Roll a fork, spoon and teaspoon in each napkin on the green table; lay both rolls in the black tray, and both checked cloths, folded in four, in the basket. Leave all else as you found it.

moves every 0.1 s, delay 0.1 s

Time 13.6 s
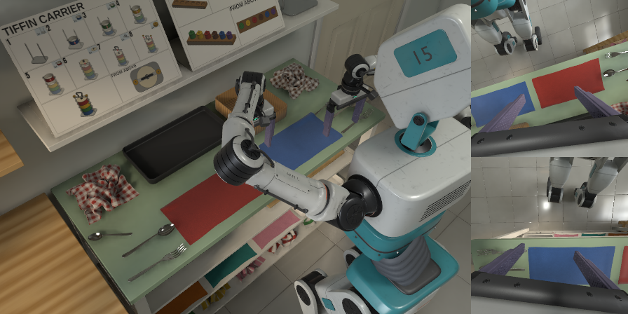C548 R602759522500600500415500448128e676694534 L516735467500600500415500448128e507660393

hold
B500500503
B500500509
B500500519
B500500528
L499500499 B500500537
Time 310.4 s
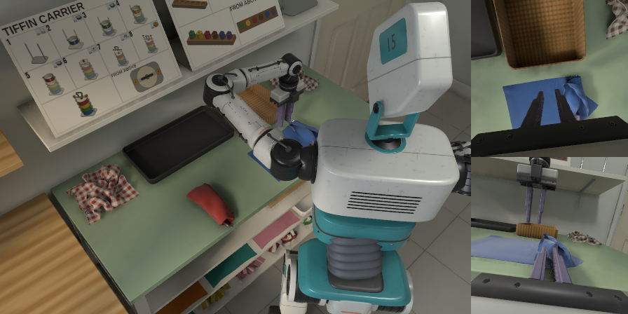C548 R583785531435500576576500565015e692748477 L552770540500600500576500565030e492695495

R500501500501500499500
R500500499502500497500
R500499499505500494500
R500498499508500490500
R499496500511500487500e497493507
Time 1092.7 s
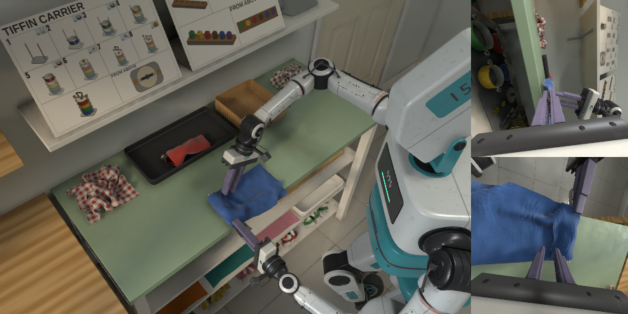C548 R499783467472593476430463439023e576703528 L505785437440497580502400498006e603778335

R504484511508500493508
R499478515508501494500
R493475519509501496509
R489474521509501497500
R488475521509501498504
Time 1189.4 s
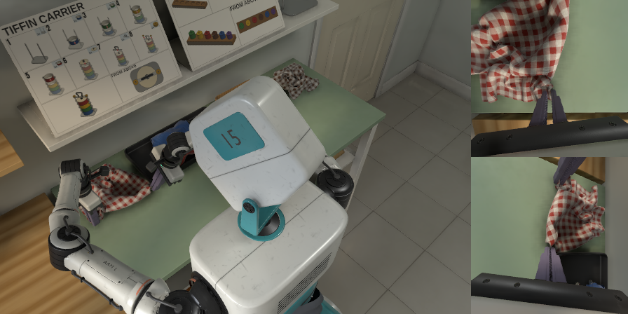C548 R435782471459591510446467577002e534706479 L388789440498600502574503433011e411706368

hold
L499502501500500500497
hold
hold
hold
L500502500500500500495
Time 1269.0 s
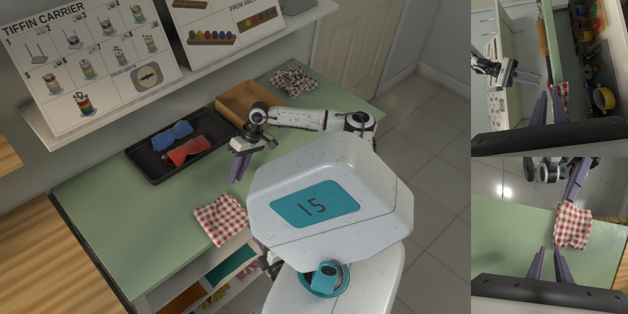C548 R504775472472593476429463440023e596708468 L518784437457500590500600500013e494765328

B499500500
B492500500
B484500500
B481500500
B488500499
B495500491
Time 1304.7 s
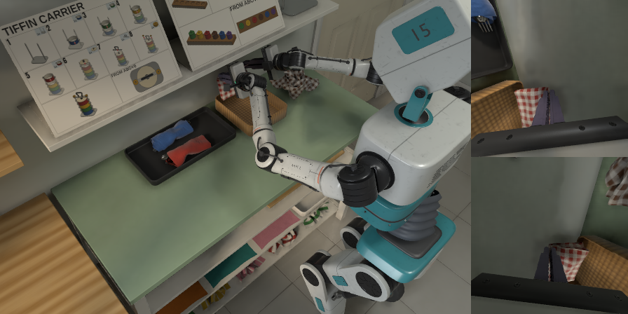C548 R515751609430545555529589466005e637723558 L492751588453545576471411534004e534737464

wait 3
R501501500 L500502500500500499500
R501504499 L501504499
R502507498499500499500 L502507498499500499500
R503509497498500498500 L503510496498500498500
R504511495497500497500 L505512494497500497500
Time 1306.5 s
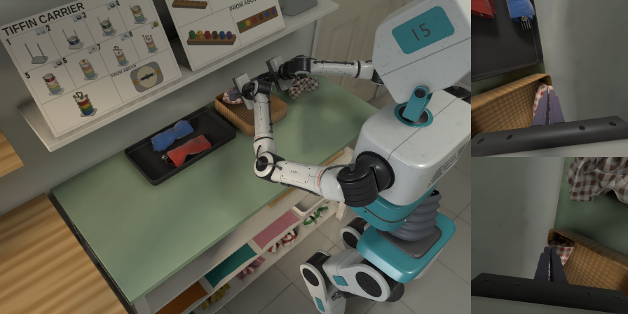C548 R525766597437563546542577452005e642725561 L501766577461563567459423548004e533743459

R511513487494500494500 L511513487494500494500
R511513488493500494500 L511514487493500494500
R511513487493500494500 L511515488493500494500
R511514488494500494500 L511514488494500494500
R510514488494500494500 L510513488494500494500
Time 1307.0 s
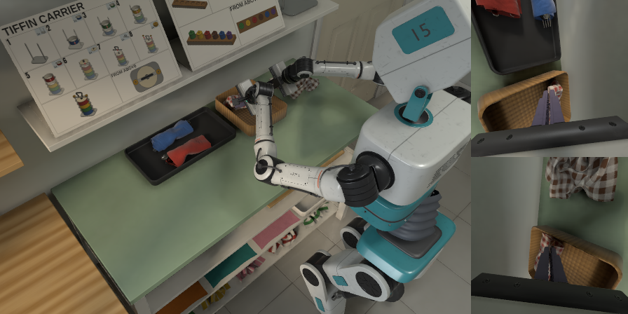C548 R531773590444574538549566443005e644726561 L508773570468574559451434557004e533744458

R510513488493500495500 L510513488493500495500
R509512489494500495500 L509513489493500495500
R508511491495500495500 L508511491495500495500
R506509492495500496500 L506508493496500496500
R505506495496500497500 L505506495497500498500
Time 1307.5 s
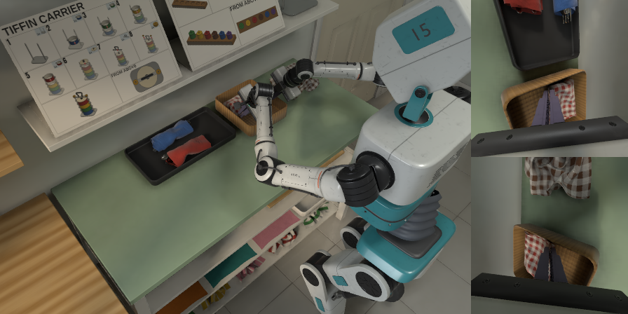C548 R537780584452582530554555437005e644727561 L513780564475583551445445563004e534745458

R503504497 L503504497498500499500
L501502498499500499500
hold
R501500500 L500500500
hold
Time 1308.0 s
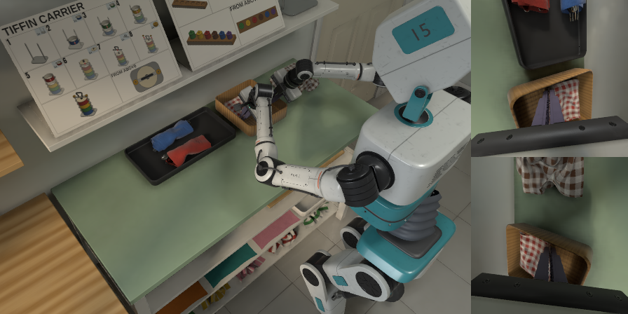C548 R538782583454584527556552435005e644728561 L514782562477585548444448565004e534746458

hold
hold
R501501499 L501501499
R502503498 L502503498
R503505497500500500500 L502505496
R503506496 L503506496500500500500
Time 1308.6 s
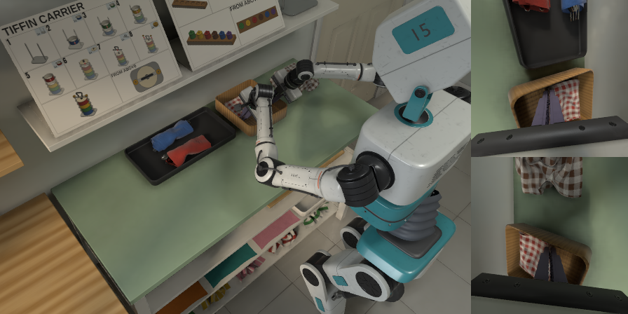C548 R538782582454584527556552435005e645728561 L515782562477585548444448565004e534746457

R504506495500500500500 L504506496
R504506495 L504506495500500501500
R503506496500500500500 L504505496
R503506497500500500500 L502504498500500500500
hold
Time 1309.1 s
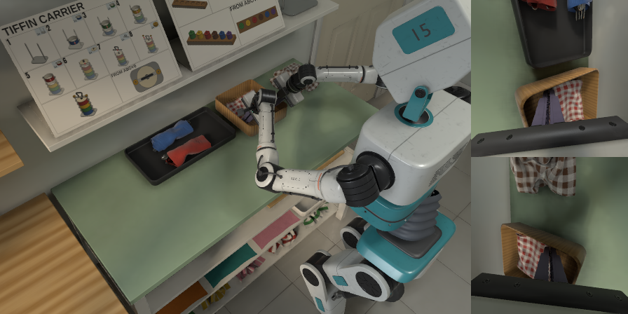C548 R540785580452583528555553436005e647730561 L517785559476584549445447564004e534749454

L500503499
hold
hold
R500501500500500500500
hold
R500502500499500499500
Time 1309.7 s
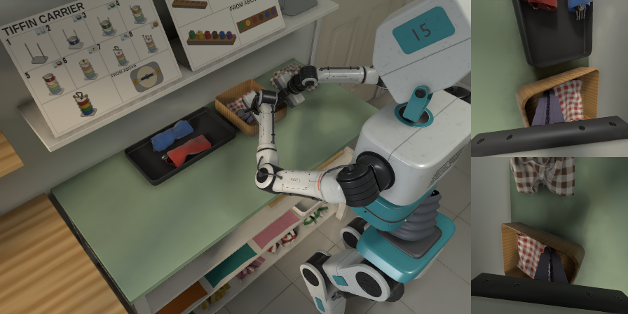C548 R540784580451582529554555436005e648731561 L517785559476584549445446564004e534750454

hold
R500501500500500500500
hold
R500501500
hold
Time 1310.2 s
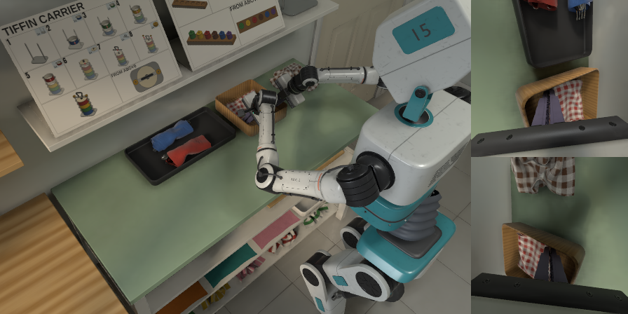C548 R540784580451582530554555437005e649731562 L517785559476584549445446564004e534750454

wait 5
R500502500499500499509 L500503499500500499510
R501504499499500498500 L501503499500500499503
R502504498499500498510 L501502499499500500509
R502504498499500498508
R501502499499500499505 L500499499499500499511
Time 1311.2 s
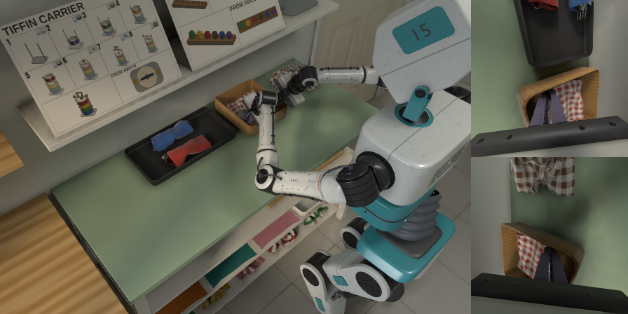C548 R541785580452583529555554436012e648731561 L517786559476584549445446564006e534750453

R501500499 L501499499
R501498499 L501499499
R502497498 L502497498
R503495497499500499500 L503495497
R503492496 L504493496499500499500
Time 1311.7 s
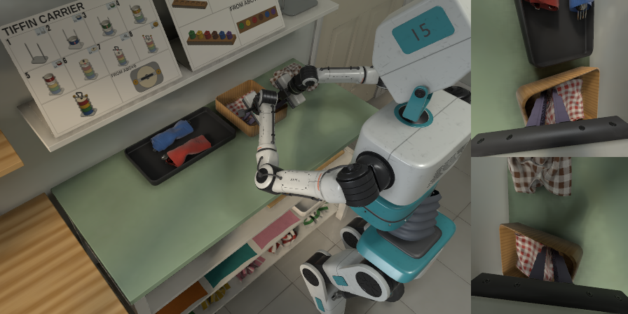C548 R542785579453584528555553436017e648730562 L517785558477584549445447565017e534750453

R503491495498500499500 L504492495498500499500
R504492495498500498500 L504491495498500499500
R505491496499500498503 L504491495499500498503
R505490495499500499500 L504489495499500498500
R505487494498500499504 L505486494498500499504
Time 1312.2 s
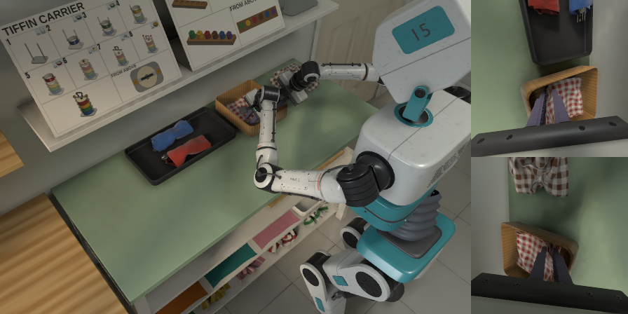C548 R544780576455585526557550434017e649728562 L520780556479586547444450566017e533749454

R506482493 L507482494
R506478493 L507479493499500499500
R507477492499500499500 L506477492
R506480493499500499503 L505479493499500499503
R504486495 L504486495
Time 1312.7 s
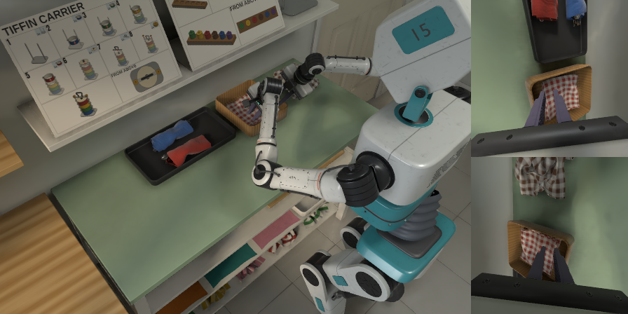C548 R547770572456586524557548433021e650724564 L523770552480587545443452567021e531745455

R502491498 L503491498
R501496499 L502496499
hold
hold
hold
hold
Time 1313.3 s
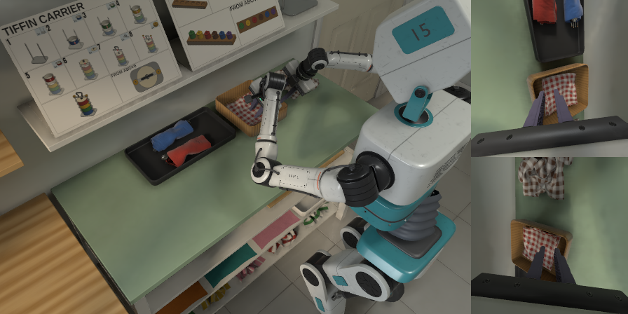C548 R548766571456587524557547433024e651722565 L524765550480587544443453567024e530744455

B500500499
B500500495
B500500488
B500500481
B500500474
R501500501 L500500501 B500500467
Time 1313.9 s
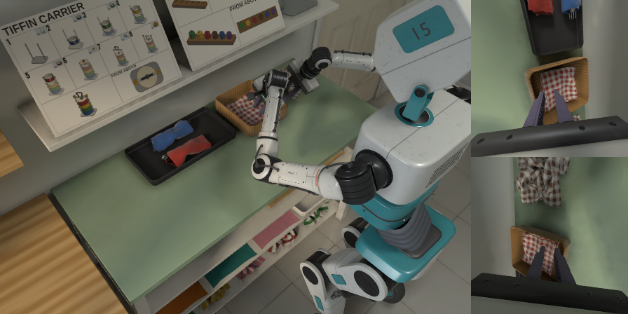C548 R554766575458587526554547431024e655722564 L529766555482587545446453570024e531744459

B500500461
B500500456
L501500500 B500500451
R501500500 B500500445
B500500440
